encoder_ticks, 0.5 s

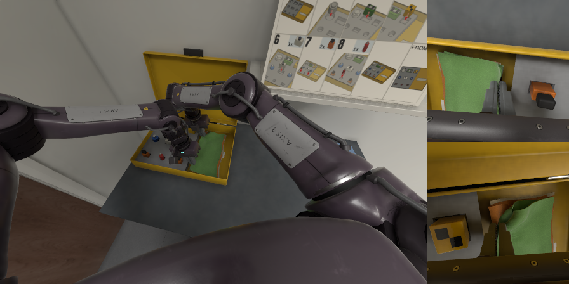R joints 96 -11 -140 41 -70 35 -9, 614 -93 40, -2 -23 -97, -47 -86 21, 3. L joints 99 13 -117 89 -56 17 140, 464 -13 41, -10 -18 -98, 46 87 -21, 2. Torso joints 655. Base. Head -15 52. Camera 130 -19 599, 59 -16 -79, -26 -97 0
3139,1925,452,2511,1252,2441,1946,3,3179,2196,716,3063,1412,2242,3645,2,655,0,0,2048,1877,2639

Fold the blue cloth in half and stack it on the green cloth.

3144,1930,457,2517,1251,2439,1948,14,3185,2196,713,3067,1415,2245,3649,14,655,0,0,2048,1878,2639
